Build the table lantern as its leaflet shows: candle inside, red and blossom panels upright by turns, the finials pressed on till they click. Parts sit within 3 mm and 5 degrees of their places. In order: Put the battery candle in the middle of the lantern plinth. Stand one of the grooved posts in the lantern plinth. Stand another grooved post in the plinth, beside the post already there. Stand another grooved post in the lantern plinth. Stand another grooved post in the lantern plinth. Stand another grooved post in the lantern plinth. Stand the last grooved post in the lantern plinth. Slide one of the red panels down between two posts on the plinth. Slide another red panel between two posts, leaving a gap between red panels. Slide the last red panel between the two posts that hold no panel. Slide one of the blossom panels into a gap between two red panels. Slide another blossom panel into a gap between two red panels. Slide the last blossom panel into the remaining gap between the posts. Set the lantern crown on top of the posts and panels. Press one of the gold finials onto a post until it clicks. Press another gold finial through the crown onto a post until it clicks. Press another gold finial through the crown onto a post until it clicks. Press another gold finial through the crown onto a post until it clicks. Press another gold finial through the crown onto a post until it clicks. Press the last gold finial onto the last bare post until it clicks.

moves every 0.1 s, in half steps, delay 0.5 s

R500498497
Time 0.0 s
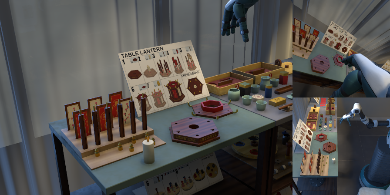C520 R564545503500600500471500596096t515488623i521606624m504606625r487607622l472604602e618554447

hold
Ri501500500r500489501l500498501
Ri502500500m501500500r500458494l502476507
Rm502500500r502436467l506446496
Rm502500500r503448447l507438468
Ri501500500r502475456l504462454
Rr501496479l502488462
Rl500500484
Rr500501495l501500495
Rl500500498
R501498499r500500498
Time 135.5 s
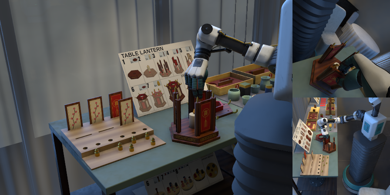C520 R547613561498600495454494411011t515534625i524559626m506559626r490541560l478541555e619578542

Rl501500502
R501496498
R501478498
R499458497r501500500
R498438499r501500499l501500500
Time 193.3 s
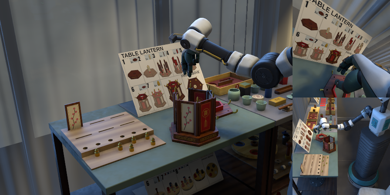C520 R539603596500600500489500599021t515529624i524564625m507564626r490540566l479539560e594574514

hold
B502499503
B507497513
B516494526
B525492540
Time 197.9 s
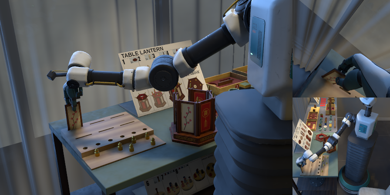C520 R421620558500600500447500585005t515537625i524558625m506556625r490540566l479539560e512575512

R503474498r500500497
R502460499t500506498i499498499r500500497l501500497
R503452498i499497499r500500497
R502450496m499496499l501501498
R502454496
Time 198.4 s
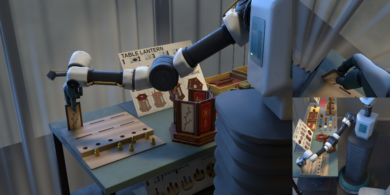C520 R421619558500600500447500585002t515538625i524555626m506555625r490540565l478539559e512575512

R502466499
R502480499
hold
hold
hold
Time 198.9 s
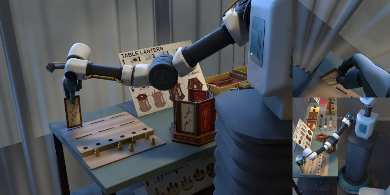C520 R422610558500600500447500585002t515538625i523555625m506554625r490540562l479540556e511574513

B493502493
B481506481
B467511468
B455515457
R515488494499500503500 B446518448
B441520442
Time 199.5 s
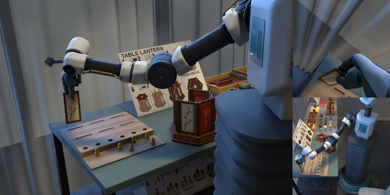C520 R421608558500600500447500585002t515538625i523555625m506554626r490540561l479540555e512573513

R500498497 B439521440
B442520443
B447519448
B456516456
B468511468
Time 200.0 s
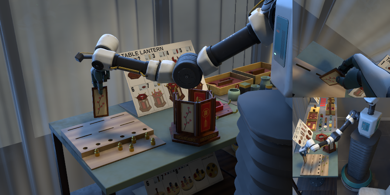C520 R460607573499600500460500592002t515538625i523555625m506554626r490540561l479540555e547575516

B481506481
hold
hold
hold
hold
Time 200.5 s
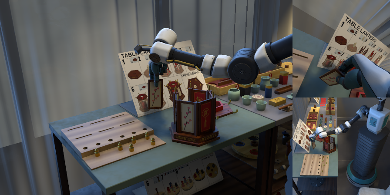C520 R512607583499600500478500597002t515538625i523555625m506554626r490540561l479540555e583573512

hold
hold
hold
hold
hold
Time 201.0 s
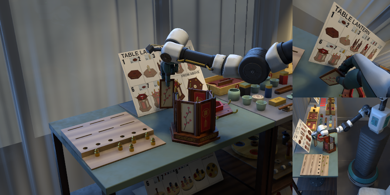C520 R516608585500600500480500598002t515538625i523555625m506554626r490540561l479540555e585573512

hold
hold
R508480486500496500500
R514464476501490498500
R523444462504482498500
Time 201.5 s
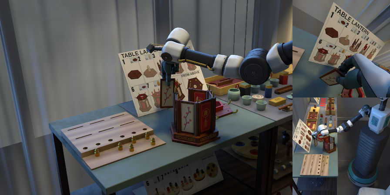C520 R517608585500600500480500598002t515538625i523555625m506554626r490540561l479540555e585573512

R527432453504478498500
R531422445504474498500
R532418444502472497500
R533416442502472497500
R532414444502472497500
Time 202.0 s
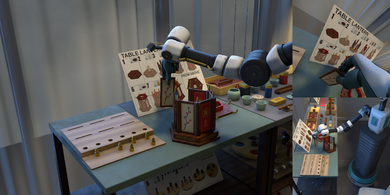C520 R518604582500600501475499597002t515538625i523555625m506554626r490540561l479540555e588577511

R529416447502474497500
R526424451502476497500
R520450462501482496500
R514476473500488497500
R508494483
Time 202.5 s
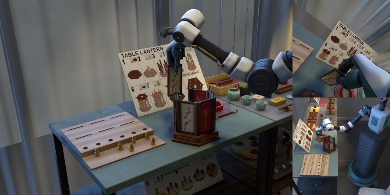C520 R526585569501600504455496589002t515538625i523555625m506554626r490540561l479540555e592583510

R503496492500496500500
R502496497500498500500
hold
hold
R501508498
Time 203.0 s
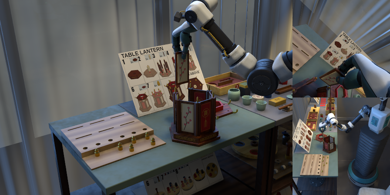C520 R531573561502600506441496581002t515538625i523555625m506554626r490540561l479540555e592582509

R501520498
R501526498
R502524497
R501514498
hold
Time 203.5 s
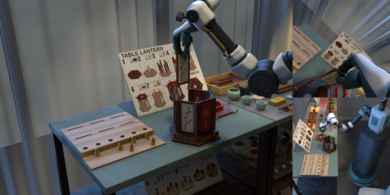C520 R531574560502600506440496580002t515538625i523555625m506554626r490540561l479540555e592583509

hold
hold
R502502497
R502506497
hold
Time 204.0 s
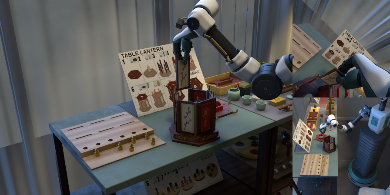C520 R531579561502600506440496580002t515538625i523555625m506554626r490540561l479540555e595586509

hold
R500496497
hold
hold
R502516497
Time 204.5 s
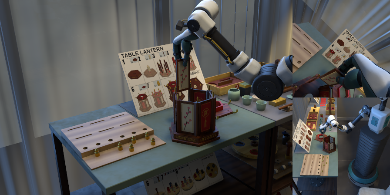C520 R531581561502600506440497580002t515538625i523555625m506554626r490540561l479540555e596586509

R502540497
R502564497
R501572496
R501580496
R501582496502500501500
R501578498
R502572497
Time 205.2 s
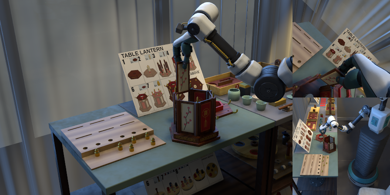C520 R531588561502600506440496580002t515538625i523555625m506554626r490540561l479540555e599589507

R502554497
R502536497
R500514497
hold
hold
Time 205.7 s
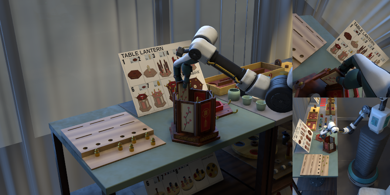C520 R531606561502600507440496580002t515538625i523555625m506554626r490540561l479540555e607596503

hold
R501498498t500503499i500499500m500498499
Rt500501500i500499500m500499500
Rt500498500i500502500m500502500
Rt500496500i500504500m500505500
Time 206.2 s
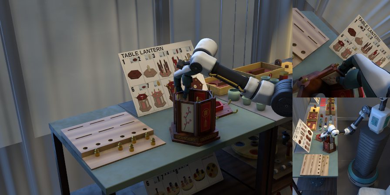C520 R531613560502600507440496580002t515538625i523555625m506554626r490540561l479540555e609598502

Rt500490500i500509500m500512500r500500501l500500501
Rt500479499i500517500m500522500r500500502l500500502
Rt500470499i500531500m500526500
Rt500465499i500536500m500535499r500500502l500500502
Rt501473499i500531498m500531499r500500502
Rt500484499
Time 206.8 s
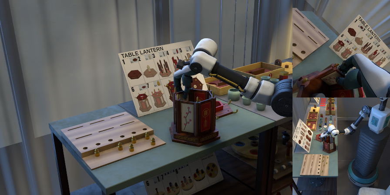C520 R531613561502600507440496580008t515535625i523558625m506557625r490540561l479540555e609598502

Rt500491499m500509500r500500502l500499501
Ri500503500
hold
Rl500500501
hold
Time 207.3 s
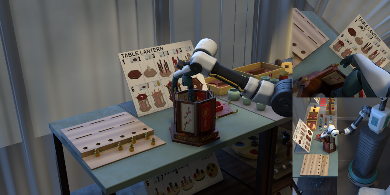C520 R531613561502600507440496580093t515494624i524602625m506602625r490540564l479540558e609598502

Rl501500501
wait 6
R502486497
R502466497
R501444498
R500432497
R502434507500496500500
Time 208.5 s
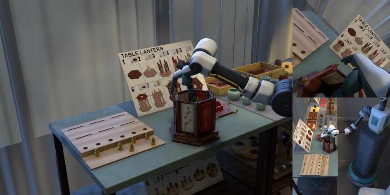C520 R531613561502600507440496580096t515488623i524606624m506606626r490540566l479539560e609598502

R506442525500488500500
R513466551498476499500
R517496572498468499500
R525516581496462499500
R531520578497460500500
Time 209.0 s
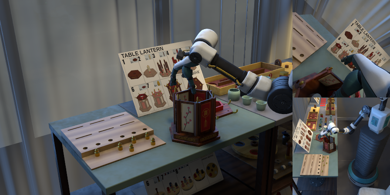C520 R531601562502600507439496579096t515488623i524606624m506606626r490540566l479539560e605595505

R539514574497458500500
R542508566497460500500
R547506563497460500500
R554510558496460502500
R560524553496460502500
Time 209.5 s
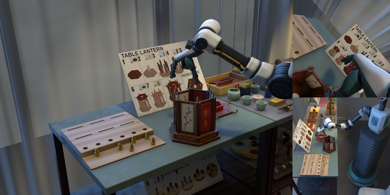C520 R535601578502600505421498561096t515488623i524606624m506606626r490540566l479539560e616587524

R567542548497462500500
R569566539497464500500
R566582529497468500500
R561590520497472500500
R556592513500474500500
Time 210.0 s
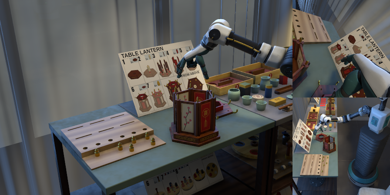C520 R547605593500600502405499530096t515488623i524606624m506606626r490540566l479539560e632576539

R548582510500478500500
R533566506500484500500
R517540501500492500500
R507516498
hold
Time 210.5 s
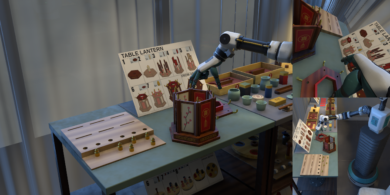C520 R562625601500600500400500504096t515488623i524606624m506606626r490540566l479539560e639573542

R502496497500500500500
hold
R501496496
R501498496
R501514496
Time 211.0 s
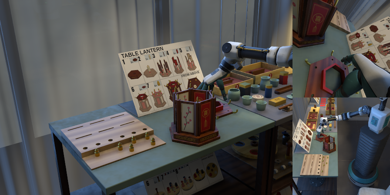C520 R567635602500600500400500496096t515488623i524606624m506606626r490540566l479539560e637574541

R501530496
R500534497
R500526497
R501514496
hold
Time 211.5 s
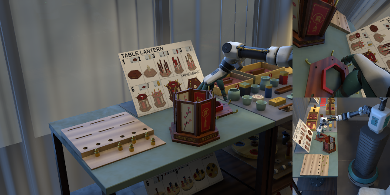C520 R567636602500600500400500496096t515488623i524606624m506606626r490540566l479539560e636574541

hold
hold
hold
hold
hold
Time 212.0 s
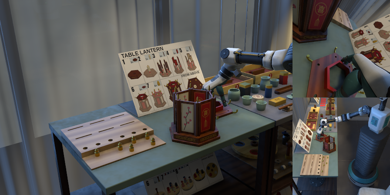C520 R567643602500600500400500496096t515488623i524606624m506606626r490540566l479539560e632575539

R501494496
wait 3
Rt500505501i500491501m500495499
hold
Rt500508501i500492501m500495500
Rt500507500i500499500m500494500
Rt500506500m500494500
Rt500500501m500494500
Rt500506501i500496501m500498501
Rt500516502i500492502m500494501r500500498l500500498
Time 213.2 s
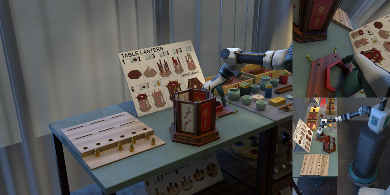C520 R567643602500600500400500496093t515492624i524598625m506602625r490540566l479539560e632576539

Rt501525500i500488501m500490500r500500497l500500497
Rt501526500i499487501m500488499
R502486497i499486501r500500497l501500497
R501472496m500488500r500500497
R502458497t500524501l501500498
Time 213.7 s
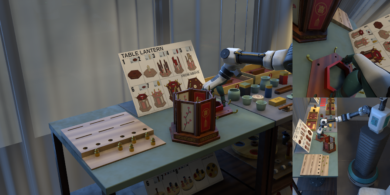C520 R567643602500600500400500496088t515495624i524598625m506598625r490540566l479539560e632576539

R501456496r499500497l500500498
R504464495
R501476496r500500497l500500498
hold
Rr500501498l500501498
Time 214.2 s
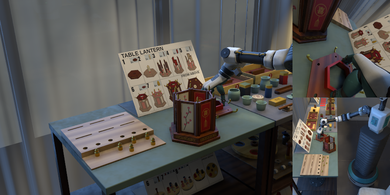C520 R567640602500600500400500496085t516498624i524597625m506597625r491540561l480539555e635575540

hold
R501492496
R501474496t501525501r500501499l500501499
R502450497
R502418497
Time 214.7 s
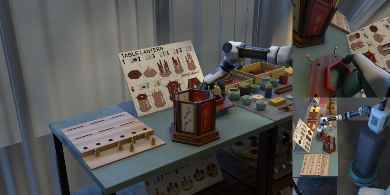C520 R567635602500600500400500496085t515497624i524597625m506597625r491540558l479539552e637574541

R502396497r499501499l500501500
R502384497
R501380496
R499380492500502500500
R496380486500506500500
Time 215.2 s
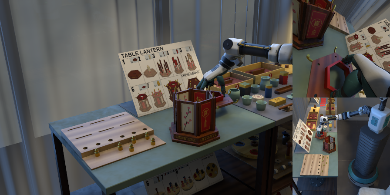C520 R567627602500600500400500496085t515498624i524597625m506597625r490541557l478541551e641571543

R490392474500512500500
R484410459500520500500
R475442442500530500500
R469474430500536500500
R464494423499540502500
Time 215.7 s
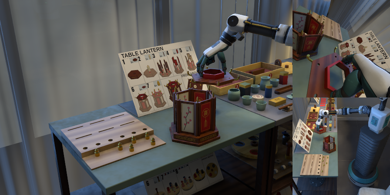C520 R567599601500600501400500498085t515498624i524597625m506597625r490542556l478542551e649558549

R462498422499540502500
R461498423499538502500
R461498423500540500500
R463496425500540500500t502524501r500501500
R461496423500540500500
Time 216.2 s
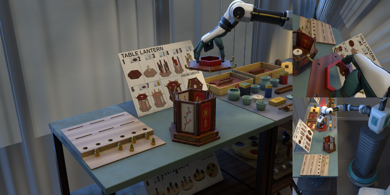C520 R560587588500600501403500523085t515498624i524597625m506597625r490542556l478542551e657550551

R463496425500540500500
R461498423500540500500
R464500423501538498500
R464504423500538497500
R464510426500538497500
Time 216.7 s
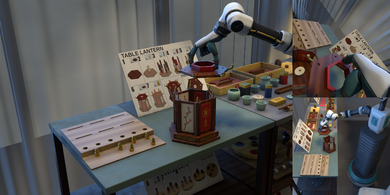C520 R550587568499600500418499557085t516497625i524597625m506597625r490543556l478542551e641577539

R468516434500534497500
R480528454501522498500
R491534475501510498500
R501524493501502498500
R502510497
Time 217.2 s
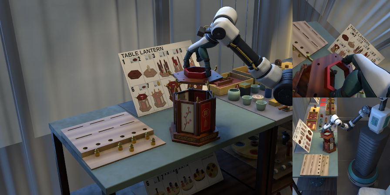C520 R542588552499600500439499579085t516497625i524597625m506597625r490543556l478542551e610595509

hold
hold
Rt500524501
hold
hold
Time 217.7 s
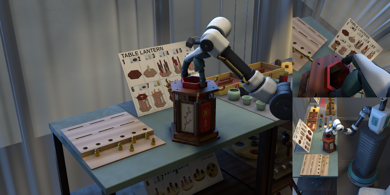C520 R540595546500600501448499585085t516497625i524597625m506597625r490543556l478542551e606598497

R501500498501498498500
R500504500
R501508498
R501508498
R502508497
R502508497
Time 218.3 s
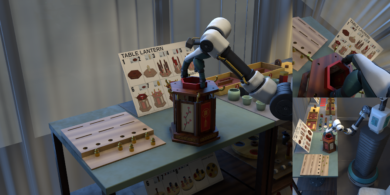C520 R539595546500600501447499585085t516497625i524597625m506597625r490543556l478542551e606598497

R502504497
hold
hold
R500502497
R500510497
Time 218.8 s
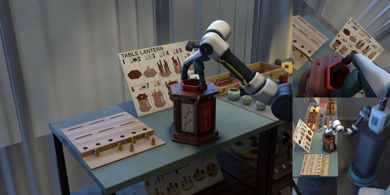C520 R539598547501600501447500585085t516497625i524597625m506597625r490543556l478542551e607599496

R501512496
R502508497
R502504497
hold
hold
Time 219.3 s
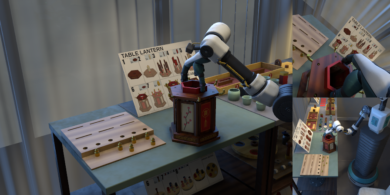C520 R539600547501600501447500585085t516497625i524597625m506597625r490543556l478542551e608600496

Rt499518501i500490501m500491500
Rt500506501i500497501m500497500
Rt500499500i500501500m500501500
Rt500497500i500503500m500503500
Rt500496500m500505500
Rt500492499i499505500m500509500r500499502l501498502
Rm500506500r500498506l500499503
Rt500497499i500504499r500499504l501498506
Rr500499503
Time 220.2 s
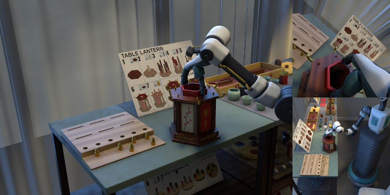C520 R539602547501600501447500585089t516495624i524599625m506599625r490543556l478542551e609601496

Rr500500502l500500503
R501492498i500503499l500500502
R502476497r500500502l500500502
R497456498i500504499r500500502
R473440502500502500500i500502499r500500502
